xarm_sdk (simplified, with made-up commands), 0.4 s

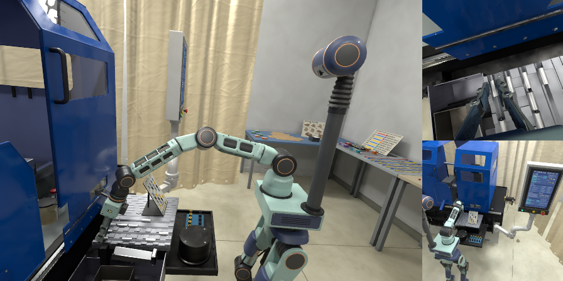R 769 156 871, 34 3 -94, 6 -100 -1, 21. Base. Camera 375 886 1514, -2 -96 -26, -100 0 9
arm.set_servo_cartesian([768.8, 155.5, 871.5, -179.2, -19.7, 2.9])
arm.set_gripper_position(130)
base.move(0.0, 0.0, 0.0)

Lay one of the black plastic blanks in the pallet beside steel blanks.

arm.set_servo_cartesian([768.2, 154.7, 875.1, -179.1, -19.7, 2.9])
arm.set_gripper_position(185)
base.move(-0.1, -0.1, 0.0)
